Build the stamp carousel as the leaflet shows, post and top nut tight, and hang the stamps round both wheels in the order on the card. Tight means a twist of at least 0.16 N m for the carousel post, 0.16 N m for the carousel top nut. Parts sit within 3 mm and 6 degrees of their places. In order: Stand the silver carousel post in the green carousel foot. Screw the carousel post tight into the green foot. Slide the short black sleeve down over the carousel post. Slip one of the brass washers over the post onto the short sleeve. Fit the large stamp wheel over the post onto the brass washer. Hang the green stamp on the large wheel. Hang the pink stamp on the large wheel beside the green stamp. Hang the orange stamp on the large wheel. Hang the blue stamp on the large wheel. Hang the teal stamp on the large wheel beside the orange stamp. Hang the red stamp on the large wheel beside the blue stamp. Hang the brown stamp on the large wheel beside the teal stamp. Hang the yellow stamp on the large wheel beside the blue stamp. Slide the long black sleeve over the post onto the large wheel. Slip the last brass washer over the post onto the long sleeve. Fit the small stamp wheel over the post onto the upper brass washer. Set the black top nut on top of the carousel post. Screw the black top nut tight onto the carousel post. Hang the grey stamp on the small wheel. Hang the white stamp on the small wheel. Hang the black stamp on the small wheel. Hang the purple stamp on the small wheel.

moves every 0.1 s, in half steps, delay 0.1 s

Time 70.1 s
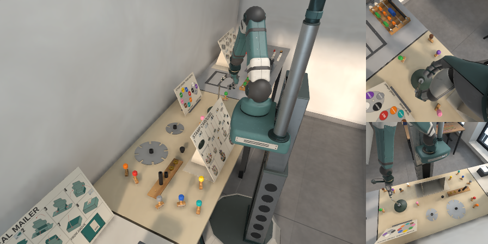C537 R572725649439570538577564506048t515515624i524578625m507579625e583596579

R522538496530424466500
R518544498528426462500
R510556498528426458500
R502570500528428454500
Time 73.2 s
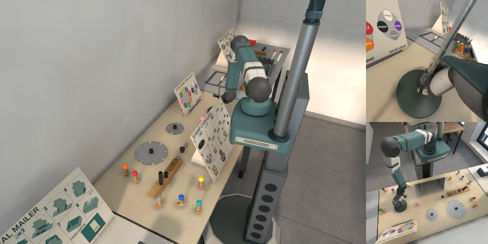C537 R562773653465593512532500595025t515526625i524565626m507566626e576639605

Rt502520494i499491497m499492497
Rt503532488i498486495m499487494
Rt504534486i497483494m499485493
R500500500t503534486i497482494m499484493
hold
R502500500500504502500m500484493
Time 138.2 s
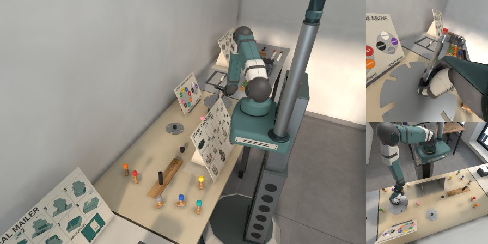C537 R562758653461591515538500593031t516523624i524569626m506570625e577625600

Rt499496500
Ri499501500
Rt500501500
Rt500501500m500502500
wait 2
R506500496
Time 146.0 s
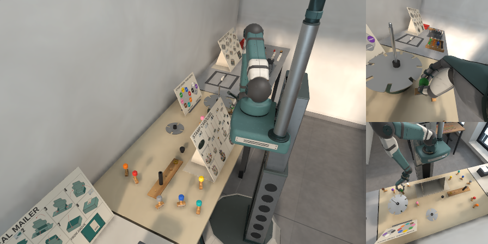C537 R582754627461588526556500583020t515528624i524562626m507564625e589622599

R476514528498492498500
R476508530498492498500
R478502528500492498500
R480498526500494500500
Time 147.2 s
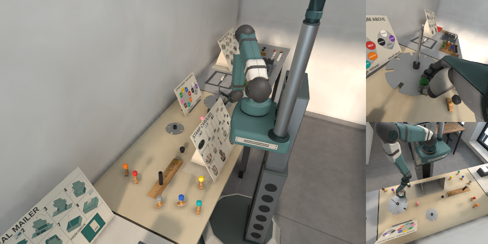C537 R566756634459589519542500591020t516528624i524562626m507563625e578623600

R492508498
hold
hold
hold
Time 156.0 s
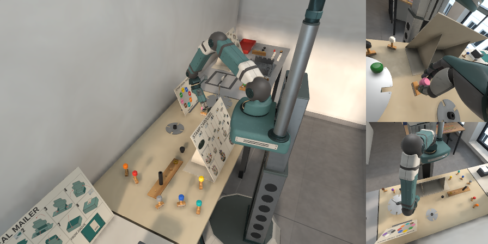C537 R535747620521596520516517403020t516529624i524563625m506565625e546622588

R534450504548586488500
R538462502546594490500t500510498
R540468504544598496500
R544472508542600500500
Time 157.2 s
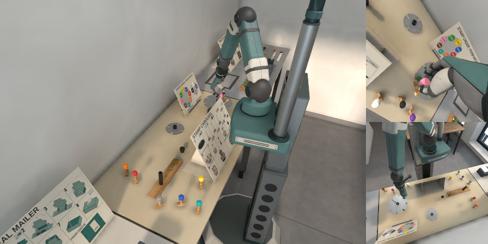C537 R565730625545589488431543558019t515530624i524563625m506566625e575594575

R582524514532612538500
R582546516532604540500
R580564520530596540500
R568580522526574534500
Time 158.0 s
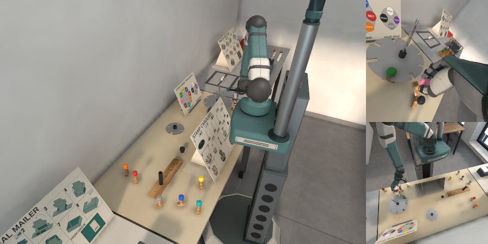C537 R587751633489599501520501598019t515530624i524563625m506566625e590612594

Rt501506498i500497499m500496498
hold
R502500498500500500500
Rt500507498m500496499
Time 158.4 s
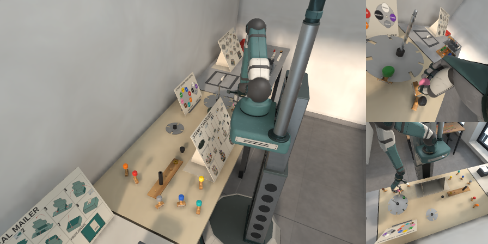C537 R588753633489599502521500598020t516529624i524562625m506565625e591613594

hold
hold
R492504502502494498500
R484510506504490494500
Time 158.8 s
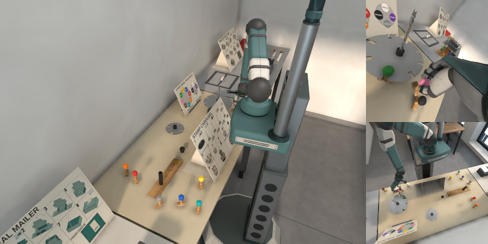C537 R588753633489599502521500598020t516529624i524563625m506566625e591614595

R474514512504484494500
R468514518504482492500
R466510520504484496500
R468504520502490498500
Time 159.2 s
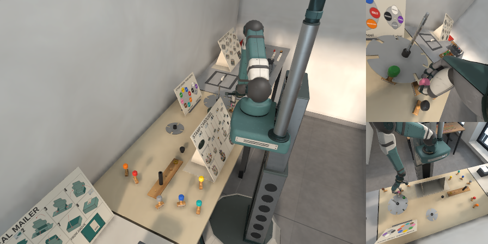C537 R583756636493600504510496599020t516529624i524563625m506566625e587617597

R472500520502494500500
R476500516500496502500
R476500506496500504500
R476498496492502506500
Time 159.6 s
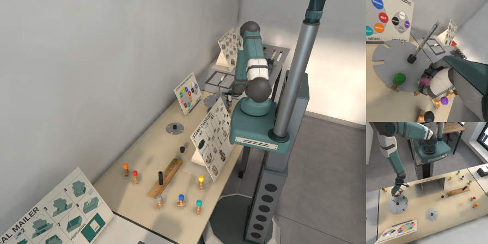C537 R577756640493600504506496600020t516529624i524563625m506566625e583618597

R472498484490504508500
R466500478490502508500
R456500478494496506500
R452500482498490502500
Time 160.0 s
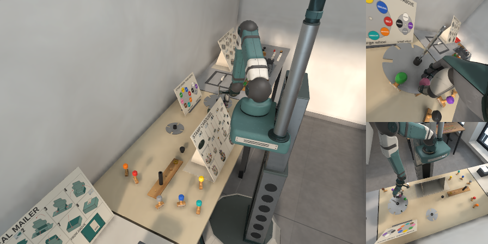C537 R571756636488599498507503600020t515529624i524562625m506566625e579616596

R448498486500488502500
R448498492500488500500
R446500500500488500500
R446500506500488500500
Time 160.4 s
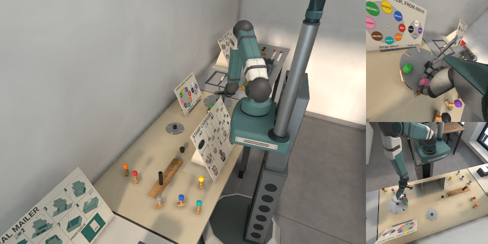C537 R561756634488599497499503600020t515529624i524562625m506565625e573616595

R450500512500488500500
R458502512502486498500
R470506508506486496500t501509498i499497500
R482508504508484494500t501507499i499498500
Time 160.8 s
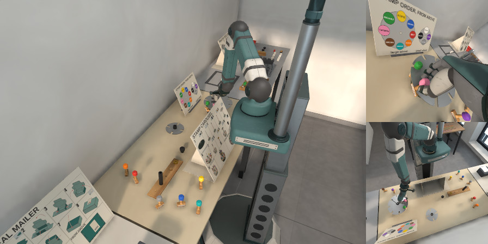C537 R552756636489599496490503599020t516529624i524562625m506565625e568617595

R492508500506488494500
R496506498504492496500
R498502500502496498500t500507498
hold
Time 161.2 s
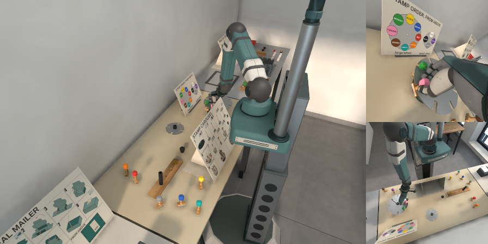C537 R551758636493600500482499598020t516529624i524563625m506565625e567619595

R500500500
hold
hold
Rt500504499i500499499m500498499
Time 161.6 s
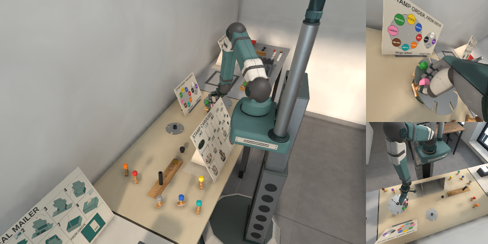C537 R551758636493600500482499598020t516529624i524563625m506565625e567619595

Rt501500500i500499500m500499500
Rt500498500i500502500m500502500
Rt500496500i500504500m500504500
Rt499493500i500509500m500507500
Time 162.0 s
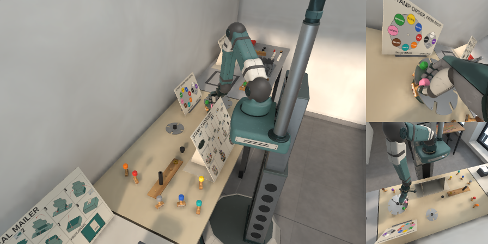C537 R551758636493600500482499598024t516527624i524565625m506567625e567619595

Rm500505500
Rt499497500m500502500
Ri500501500
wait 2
R500492500
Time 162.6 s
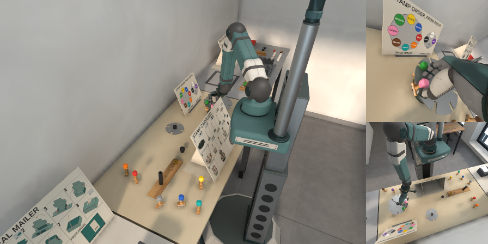C537 R551758636493600500482499598035t515522624i524572625m506572625e567619595

R500482500
R500464500
R496452502t500496500i500504500m500505500
R482444506500498500500
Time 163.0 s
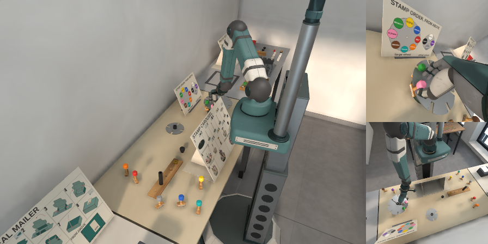C537 R550751636493600500482499598037t515521624i524573625m506573625e568613592

R466444504500496502500t500496500
R440452490500492504500m500501500
R416464470500488506500
R398478444500484510500
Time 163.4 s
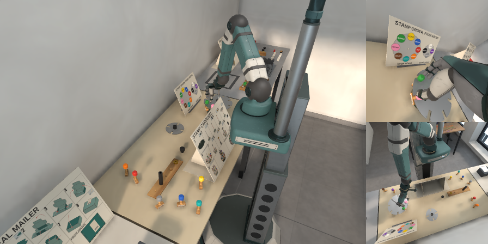C537 R539741634490600499476498597044t515517624i524576625m506577625e564605584

R388490422498482512500
R386498408498480512500
R388504400498478512500
R390508394496476512500
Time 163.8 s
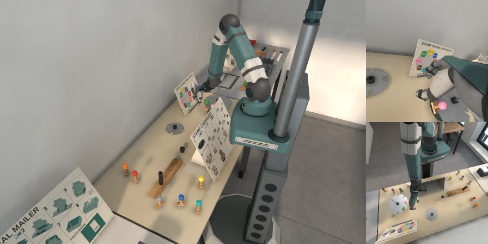C537 R517740618483599497464497593044t515517624i524576625m506577625e551604577

R392512390494476510500
R392512390494476510500
R394514388494476512500
R396516388494476512500
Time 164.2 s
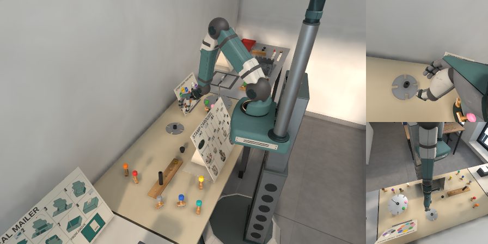C537 R496743596478597490449497586044t515517624i524576625m506577625e537607568

R396518384492476510500
R396518384492476510500
R400518384492478510500
R402520384492478508500
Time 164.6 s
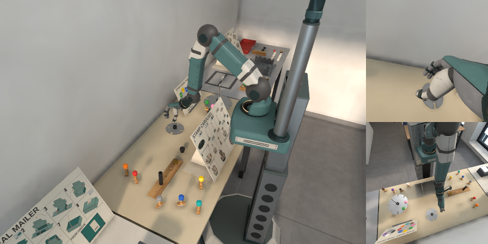C537 R476746574474595482436497577044t515517624i524576625m506577625e525611556

R402520382492478508500
R402522382492480508500
R402522382490480508500
R406524384490482506500
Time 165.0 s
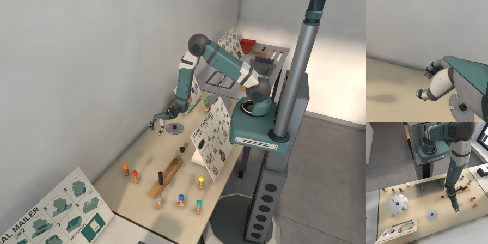C537 R456750550473592472425498566044t515517624i524576625m506577625e515618543

R406524384490484506500
R408526382490484504500
R412528384492484504500
R420528394494486504500
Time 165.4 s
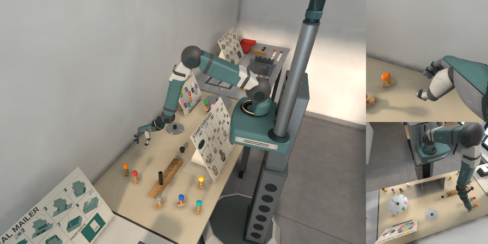C537 R438755527474590464418500557044t515517624i524576625m506577625e508628530

R432526408494488504500
R452520436496492502500
R472514460496496502500
R488506482498498502500
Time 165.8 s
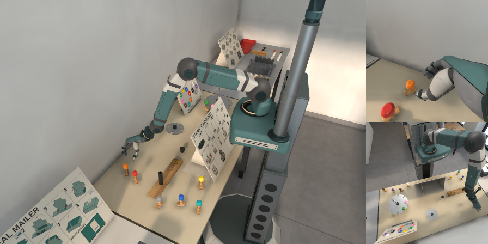C537 R427760512476588459415501552044t515517624i524576625m506577625e505636522

hold
hold
R500500500
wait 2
R498506496
R496514492500498500500
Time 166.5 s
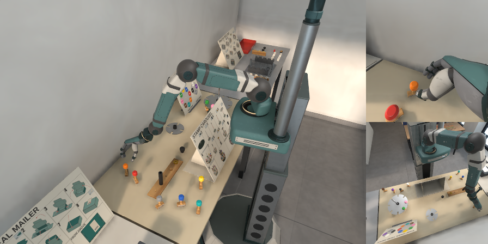C537 R427760512475588459415500552044t515517624i524576625m506577625e505636522

R492522484
R488528478500496500500
R488530476500496500500
R490528480500496500500t500505500i500495500m500495500
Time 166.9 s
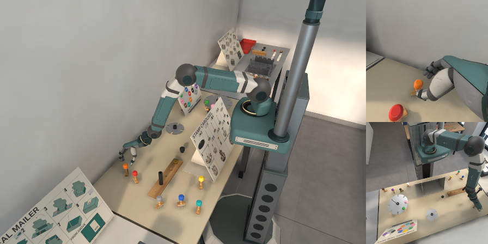C537 R425765508476588459413500550044t515517624i524576625m506577625e503642520

R492520486
R494512492t500505500i500495500m500495500
Rt500504500i500494500m500495500
Rt500504500i500495500m500495500
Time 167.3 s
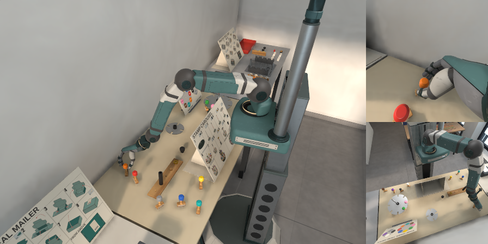C537 R423768506477588458413500549030t515523624i524568626m506569625e503646519

Rt500504500i500494500m500495500
Rt500504500i500494500m500495500
Rt500504500i500494500m500495500
Rt500502500i500494500m500495500
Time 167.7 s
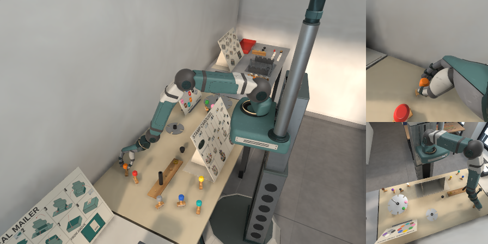C537 R423768506477588458413500549022t515526625i524562626m506565626e503646519

Ri500498499m500499499
Rt500507499i499498499m500498499
Rt501512497i499497498m500497498
Rt501512497i499496499
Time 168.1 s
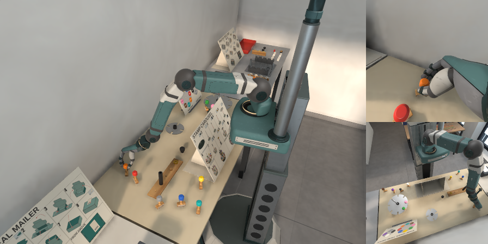C537 R423768506477588458413500549020t515527625i524561625m506564625e503646519

Rt501512497i499494499m500494498
Rm500493498
Ri499493498
Ri499494498
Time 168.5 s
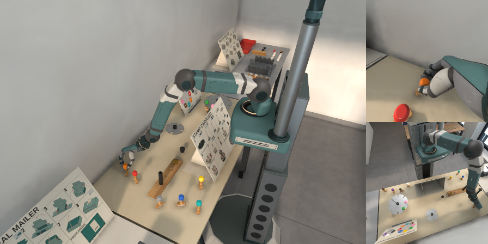C537 R423768506477588458413500549019t515528624i524561626m507564625e503646519

hold
hold
R500492500
R502482500
R504464504
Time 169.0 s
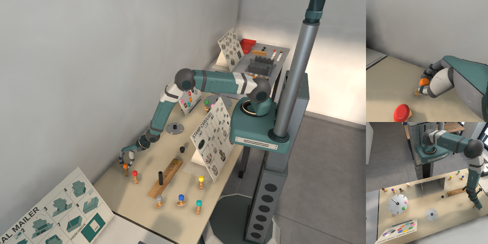C537 R423767506477588458413500549019t515528624i524561626m507564625e503644519

R508450512500502500500
R518438530500504500500
R534432552500508500500
R554430576500514500500
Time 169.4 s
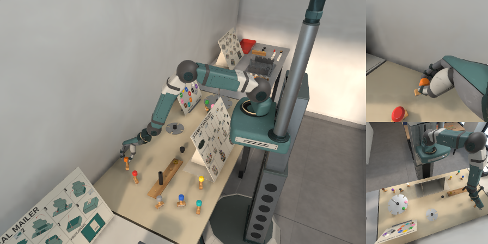C537 R427755512475588459414500552019t515528624i524561626m507564625e506632522

R568434592500518500500
R580440600500520498500
R586444602500520498500
R592448602500522500500
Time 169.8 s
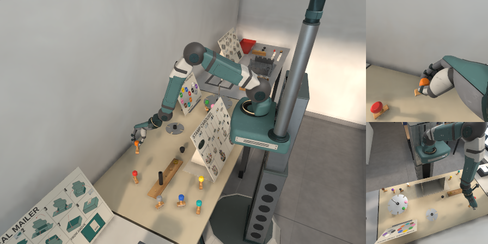C537 R442742531470588463422500563019t515528624i524561626m507564625e514616532

R596454602500524500500
R598458602500526498500
R600462600500526498500
R604466600500528498500
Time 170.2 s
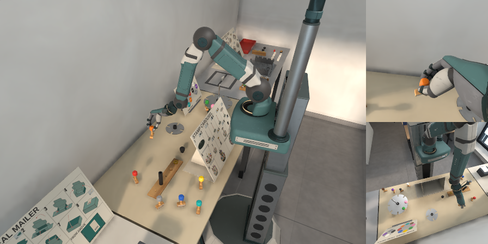C537 R462733551464588468434500575019t515528624i524561626m507564625e525604541

R608470600500530500500
R610472598500532500500
R610474598500534498500
R606478602500534498500
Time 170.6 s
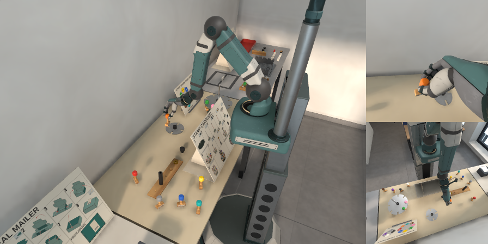C537 R484727571458588477453500588019t515528624i524561626m507564625e537596550

R604482606502536498500
R602484610502538500500
R600486612500540500500
R602490612500540498500
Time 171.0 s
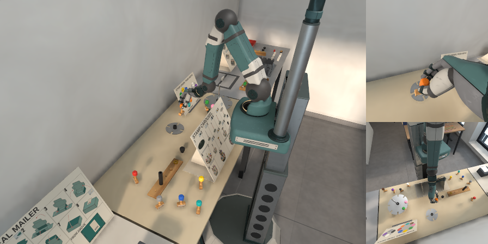C537 R506723594453588490480501598019t515528624i524561626m507564625e549592559

R606492608500540498500
R614494602502540498500
R622498594502540500500
R630500584502540498500
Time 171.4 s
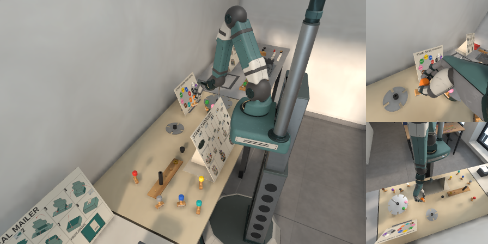C537 R525722612452588501504501600019t515528624i524561626m507564625e561591566

R632504576500540498500
R636506572500540498500
R638510570502538498500
R634514572502536498500
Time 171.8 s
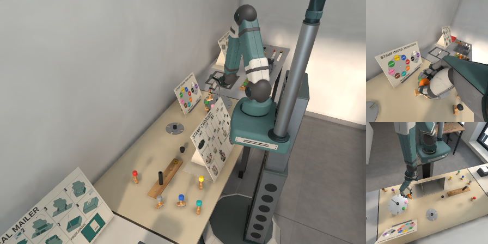C537 R550723626454588514530501595019t515528624i524561626m507564625e573592573

R630520578500536498500
R626526584500534498500
R622532588502530498500
R614542588502526498500
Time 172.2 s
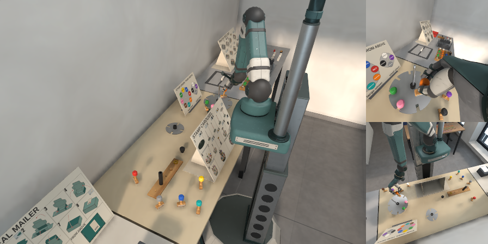C537 R577729645459588525553500585019t515528624i524561626m507564625e585598581

R606556586500524500500
R588570574500518500500
R568580560502512498500
R544580540502508498500
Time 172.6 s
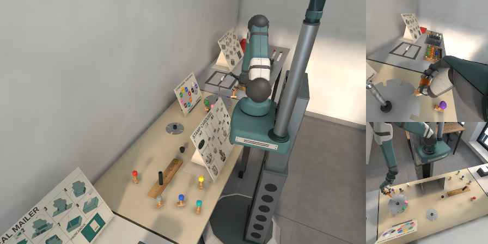C537 R591741658462588529561501579019t515528624i524561626m507564625e593612593

R524574524
R512554510
R506532502
R504514500
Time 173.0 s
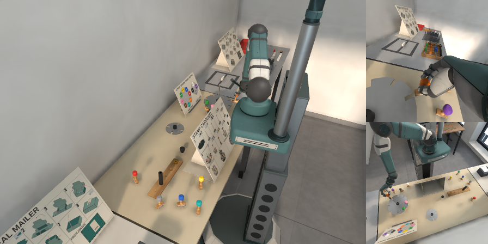C537 R594752661463588530563500578019t515528624i524561626m507564625e595622599

hold
hold
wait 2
R494504498500498500500
R484510496500496498500
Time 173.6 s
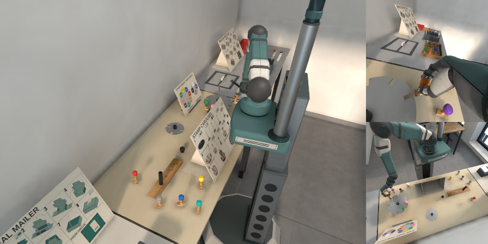C537 R594753661463588530563500578019t515528624i524561626m507564625e595623600

R472514494498492498500
R464514492498492498500
R462508492500492500500
R464504492500492500500
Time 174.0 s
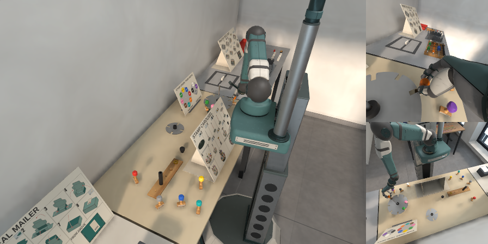C537 R588756660462588527559500581019t515528624i524561626m507564625e592625601

R466500492500492500500
R472500492500494500500
R482498484
R490500474
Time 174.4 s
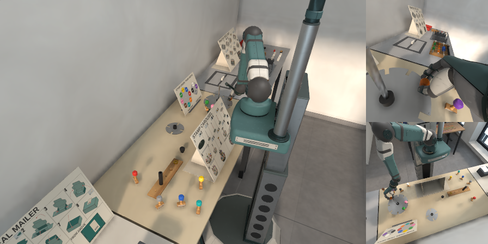C537 R583756658461589526555500583019t515528624i524561626m507564625e589625601

R494500462
R496500454
R492500450500498500500
R484500450500496500500
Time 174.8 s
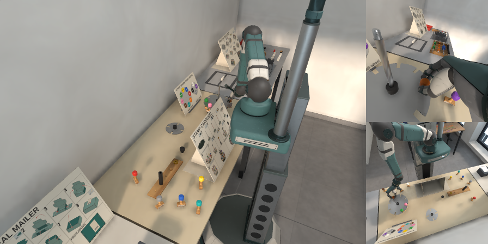C537 R582756650461588526555500584019t515528624i524561626m507564625e589623600

R478500454500494500500
R472500456500494500500
R466502460500492502500
R460502464500490502500
